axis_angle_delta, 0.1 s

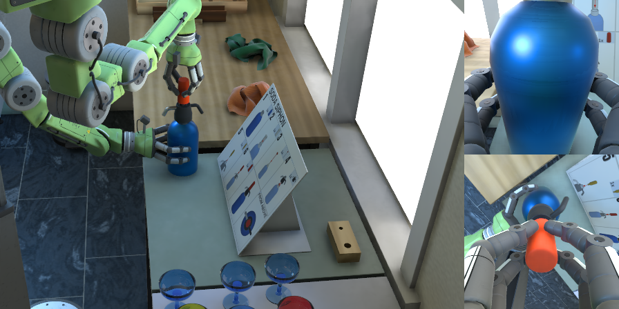R 545 -35 1017, 1 0 -100, 35 -94 0, 5, tips 19 -11 145, 18 11 145, -18 11 145, -18 -11 145. L 549 -37 827, 76 -64 -9, -64 -77 1, 82, tips 18 50 147, 18 -48 146, -18 -49 146, -18 49 146. Base. Camera -605 -1239 1997, 61 53 -58, 69 -73 5

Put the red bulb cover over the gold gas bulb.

right position: 0.0 0.1 -0.2; rotation: 0.00 0.02 -1.00 3.6; gripper: 0.0; thumb: -0.1 0.7 -0.4; index: 0.0 -1.2 -0.5; middle: 0.0 -1.1 -0.5; ring: 0.0 1.2 -0.5
left position: 0.1 0.0 0.0; rotation: 0.95 0.31 -0.08 0.1; gripper: 6.6; thumb: 0.0 -2.0 -0.1; index: 0.1 3.3 -0.6; middle: 0.1 3.6 -0.5; ring: 0.1 -3.8 -0.6
base: 0.0 0.0 0.0
